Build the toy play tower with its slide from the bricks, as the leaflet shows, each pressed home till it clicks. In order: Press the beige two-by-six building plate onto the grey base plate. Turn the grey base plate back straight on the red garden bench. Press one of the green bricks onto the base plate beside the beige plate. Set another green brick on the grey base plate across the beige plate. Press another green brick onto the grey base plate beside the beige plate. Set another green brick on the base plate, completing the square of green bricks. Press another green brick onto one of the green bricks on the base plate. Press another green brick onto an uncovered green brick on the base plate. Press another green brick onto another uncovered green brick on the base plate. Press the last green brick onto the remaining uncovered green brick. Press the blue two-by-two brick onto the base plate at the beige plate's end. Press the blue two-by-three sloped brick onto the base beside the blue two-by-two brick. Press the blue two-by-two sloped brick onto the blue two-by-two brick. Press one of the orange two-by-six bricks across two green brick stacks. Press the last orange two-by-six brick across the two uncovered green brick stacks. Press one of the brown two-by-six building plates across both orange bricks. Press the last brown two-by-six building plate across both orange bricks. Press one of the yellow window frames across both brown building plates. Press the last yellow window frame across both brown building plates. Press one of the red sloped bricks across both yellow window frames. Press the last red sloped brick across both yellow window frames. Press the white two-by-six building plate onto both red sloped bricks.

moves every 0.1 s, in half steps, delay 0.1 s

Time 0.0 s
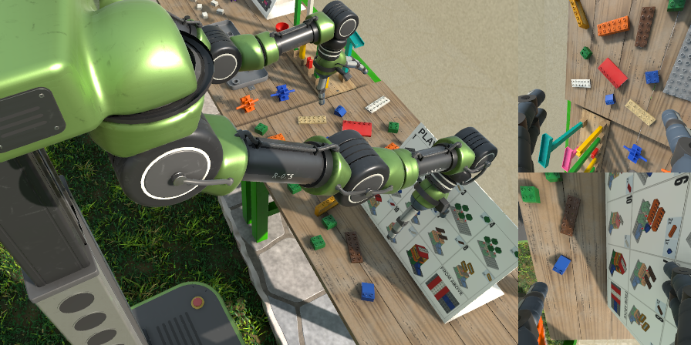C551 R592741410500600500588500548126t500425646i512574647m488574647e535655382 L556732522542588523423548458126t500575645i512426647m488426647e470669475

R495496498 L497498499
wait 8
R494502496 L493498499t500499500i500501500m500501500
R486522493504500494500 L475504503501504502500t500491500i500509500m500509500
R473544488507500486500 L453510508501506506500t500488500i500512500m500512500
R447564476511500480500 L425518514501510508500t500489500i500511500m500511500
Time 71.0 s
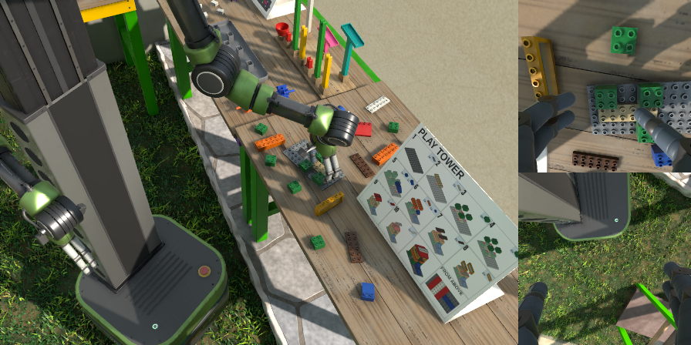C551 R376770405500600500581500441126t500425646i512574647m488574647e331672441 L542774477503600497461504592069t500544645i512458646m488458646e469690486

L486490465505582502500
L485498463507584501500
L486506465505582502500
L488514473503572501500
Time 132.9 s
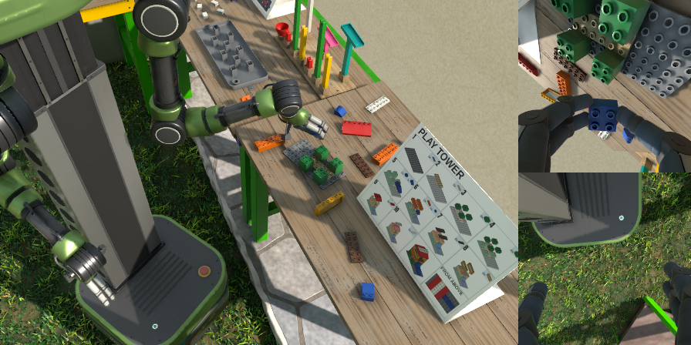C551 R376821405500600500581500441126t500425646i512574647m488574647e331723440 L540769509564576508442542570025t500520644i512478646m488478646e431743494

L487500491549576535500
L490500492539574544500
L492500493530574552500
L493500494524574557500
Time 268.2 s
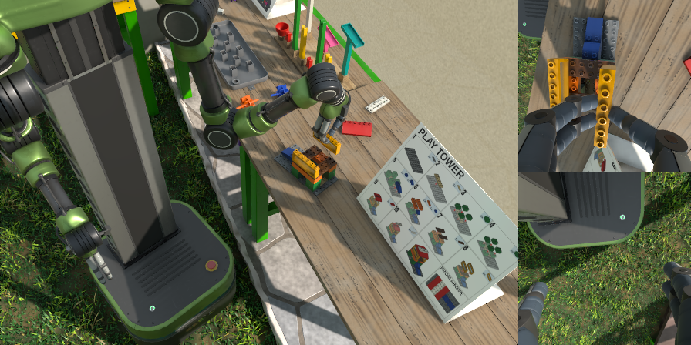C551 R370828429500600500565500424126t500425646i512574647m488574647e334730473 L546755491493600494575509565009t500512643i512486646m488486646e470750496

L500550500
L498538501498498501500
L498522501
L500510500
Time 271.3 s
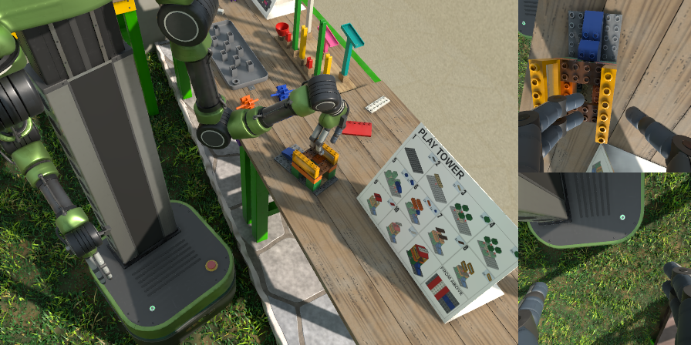C551 R370828429500600500565500424126t500425646i512574647m488574647e334730473 L546761491492599493575510566063t500541645i512461647m488461647e466751497

L520466504498494496500t500523500i500476500m500476500
L540464511496490495500t500515500
L567458518492482493500
L586448525486476489500
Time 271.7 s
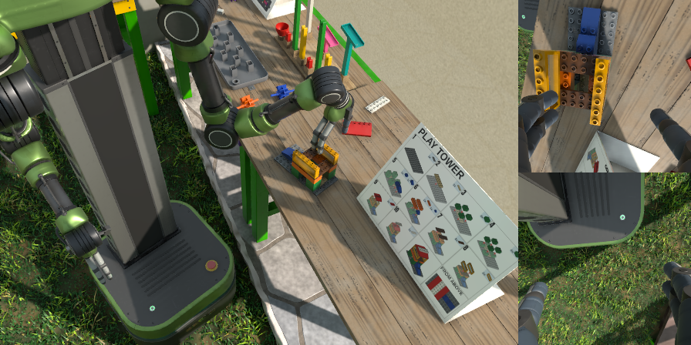C551 R370828429500600500565500424126t500425646i512574647m488574647e335730473 L553755493495599490571510570108t500563645i512438647m488438647e475749496

L602436531482470484500
L610428536476464480500
L616424538469456475500
L617424539463450471500
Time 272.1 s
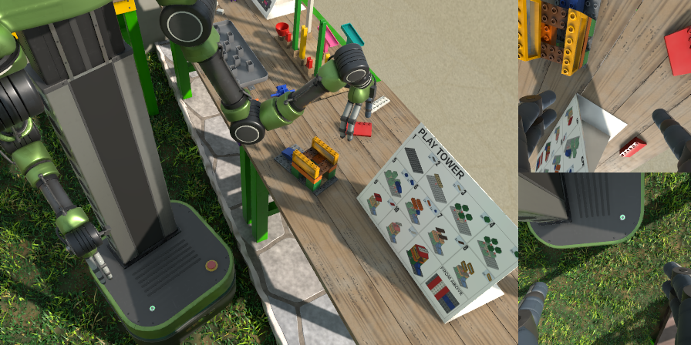C551 R371828429500600500565500424126t500425646i512574647m488574647e335730473 L573743498510597476555514582109t500564645i512438647m488437647e493743498

L616428538457442469500
L614432534454436466500
L609440528450430468500
L601448520449424470500
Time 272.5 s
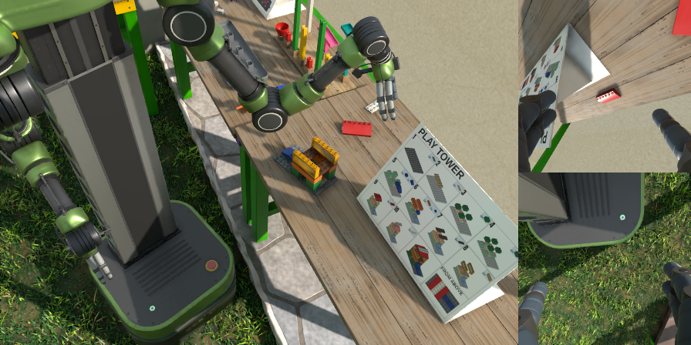C551 R371828429500600500565500424126t500425646i512574647m488574647e335730473 L595730503540583460525532591109t500564645i512438647m488437647e505737504

L593458511447422476500
L584466502447420480500
L577472491446422483500
L571476483443422486500
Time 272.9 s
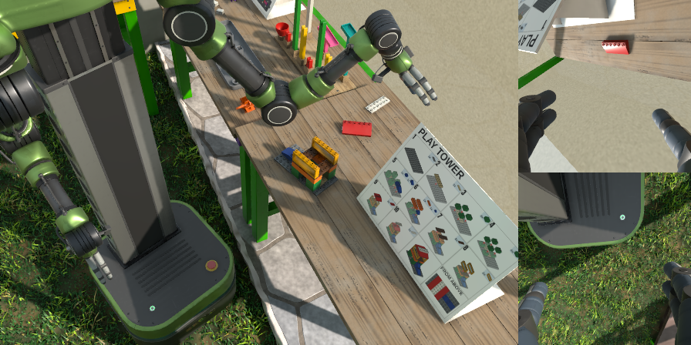C551 R371828429500600500565500424126t500425646i512574647m488574647e335730473 L612724504569562463488560579109t500564645i512438647m488437647e510734504

L564476476440424490500
L557478472439426492500
L551482468437428496500
L547484468436428498500
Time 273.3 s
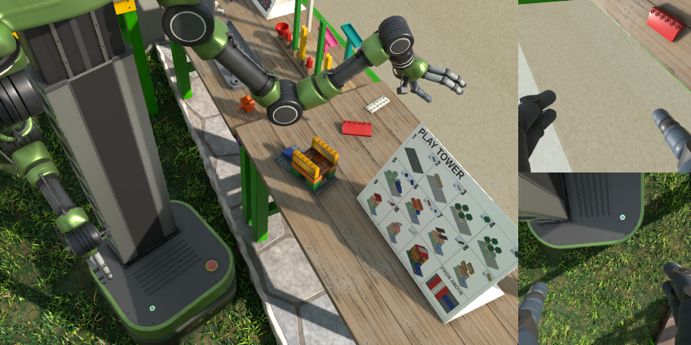C551 R371828429500600500565500424126t500425646i512574647m488574647e335730473 L624720500586548479462584539109t500564645i512438647m488437647e515731501

L541486468435428501500
L536488468436426505500
L531492466438426508500
L527496463441424511500
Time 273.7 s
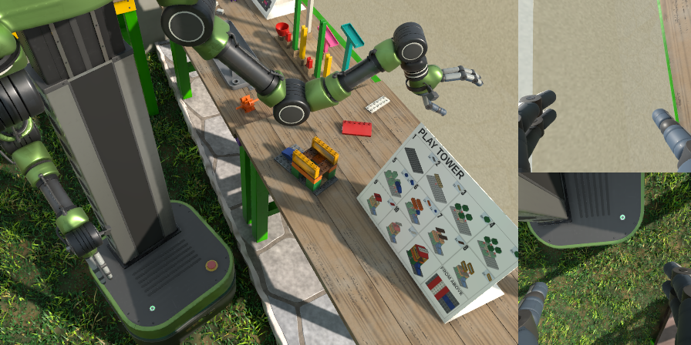C551 R371828429500600500565500424126t500425646i512574647m488574647e335730473 L632718494589546502455588483109t500564645i512438647m488437647e520726497

L521500464444424512500
L516504462446422516500
L511508462447422519500
L508512459446422522500
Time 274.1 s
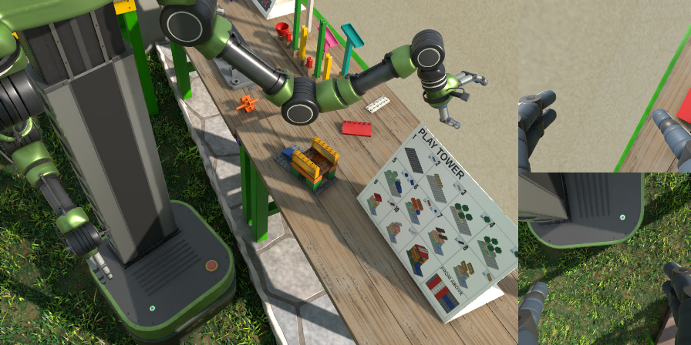C551 R371828429500600500565500424126t500425646i512574647m488574647e335730473 L636719487577559525467569436109t500564645i512438647m488437647e526720492

L506520460446424527500
L504528461443428530500
L506534464443432534500
L507540466440434538500
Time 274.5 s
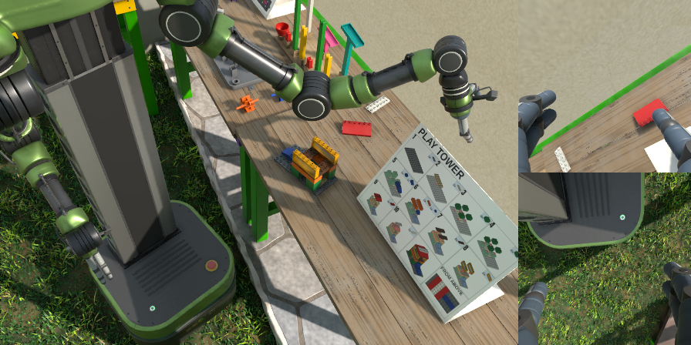C551 R371828429500600500565500424126t500425646i512574647m488574647e334730473 L637725480549581530494538408109t500564645i512438647m488437647e533710489

L508542470442434542500
L510542474445436543500
L508536479453444541500
L504528485461452535500
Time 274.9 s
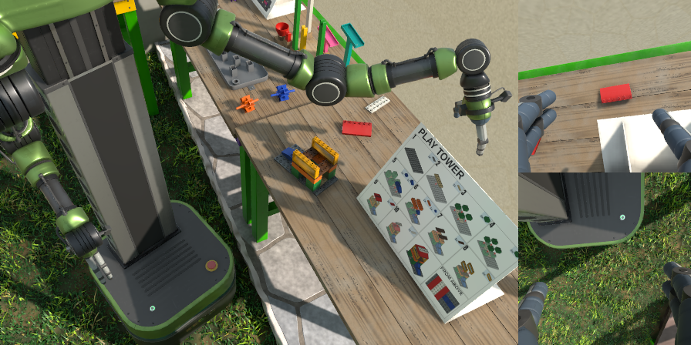C551 R371828429500600500565500424126t500425646i512574647m488574647e335730474 L638733475516598513526508404109t500564645i512438647m488437647e541697492

L500520491472464526500
L498512495481474517500
L497506497489486509500
L496502500495494504500
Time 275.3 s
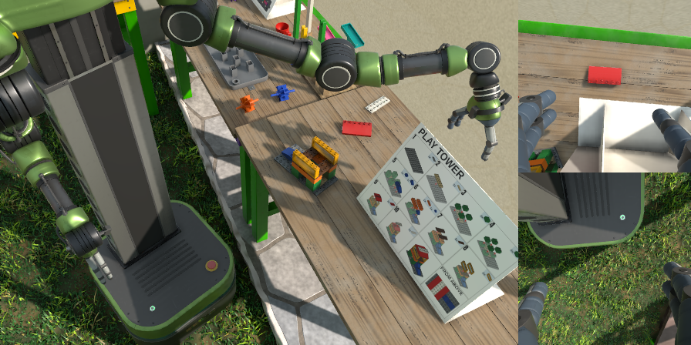C551 R371828429500600500565500424126t500425646i512574647m488574647e335730474 L638737473500600501543500410109t500564645i512438647m488437647e544690494

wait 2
L498496501
hold
R497504499 L498498501
R497512499e499512498 L496508500e500512500
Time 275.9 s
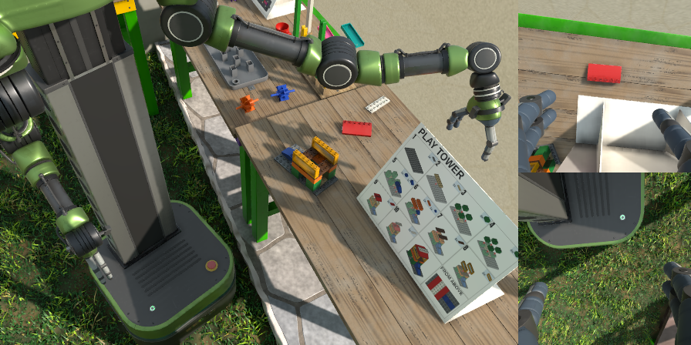C551 R371828429500600500565500424126t500425646i512574647m488574647e335730474 L638737473500600500544500410109t500564645i512438647m488437647e544689494

R498526501e497526499 L496524500e500526500
R498540501e497542497 L496540500e500540500
R498554501e501550497 L497550499e500546500
R497558499e503552497 L498556501e500548500
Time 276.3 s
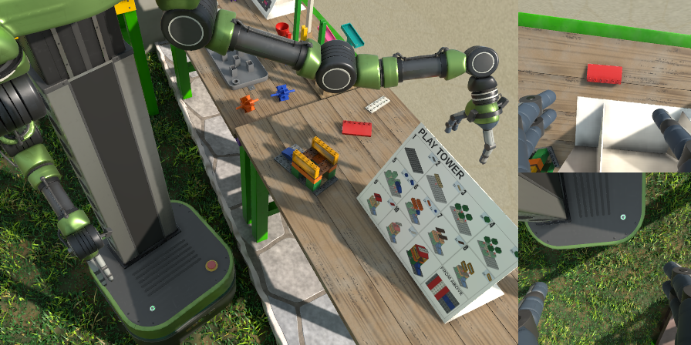C551 R371834429500600500565500424126t500425646i512574647m488574647e335736473 L638742473500600500544500410109t500564645i512438647m488437647e544695494

R497556499e501550497 L498552501e500548500
R499550498e499550498 L498548501e500548500
R500548500e497550499 L496544500e500548500
R498548501e499550498 L496546500e500548500
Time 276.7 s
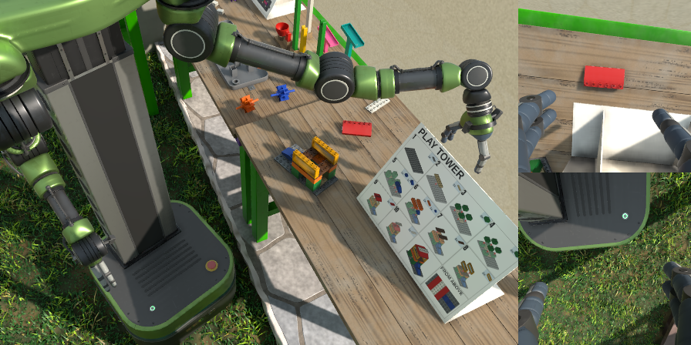C551 R371844429500600500565500424126t500425646i512574647m488574647e335746473 L638752473500600500544500410109t500564645i512438647m488437647e544705494

R498548501e499548498 L497546499e500548500
R497548499e500550500 L498546501e500546500
R497550499e500550500 L498546501e500548500
R497548499e500550500 L496544502e500548500
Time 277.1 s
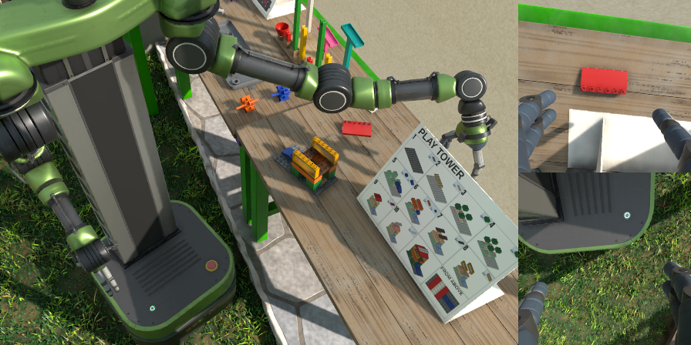C551 R371853429500600500565500424126t500425646i512574647m488574647e335755473 L638761473500600500544500410109t500564645i512438647m488437647e544713494

R498550501e499550498 L496546500e500548500
R498546501e497548499 L497544499e500546500
R500546500e497548499 L497542499e502546499
R499538498e496546502 L498534501e502544499
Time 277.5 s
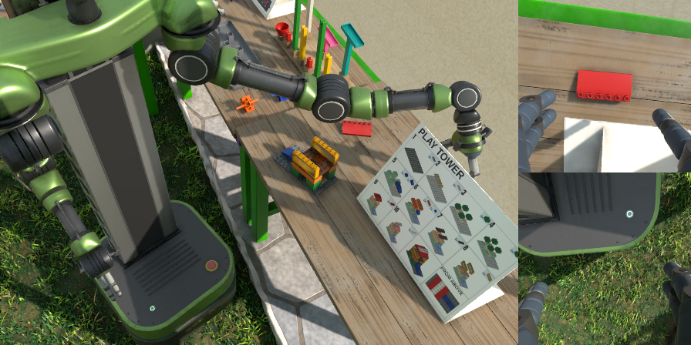C551 R371862429500600500565500424126t500425646i512574647m488574647e335764473 L638770473500600500544500410109t500564645i512438647m488437647e544722494

R497526499e497534503 L498522501e502534499
R498512501
hold
L496498500
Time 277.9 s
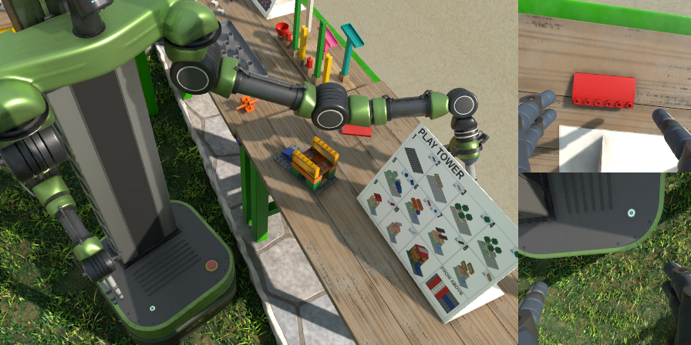C551 R371866429500600500565500424126t500425646i512574647m488574647e334768473 L638774473500600500544500410109t500564645i512438647m488437647e544727494

hold
hold
hold
L498526501
